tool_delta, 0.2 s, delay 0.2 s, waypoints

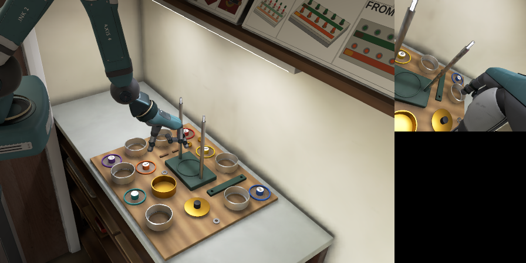R -61 704 928, 0 100 0, 98 0 20, 64, tips 15 -7 125, 15 100 125, 6 44 74. Base. Camera 928, 2 57 82, 100 -3 0

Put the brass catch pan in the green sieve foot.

R529497589500500492500t500499499i500500500m500500501 B500500501
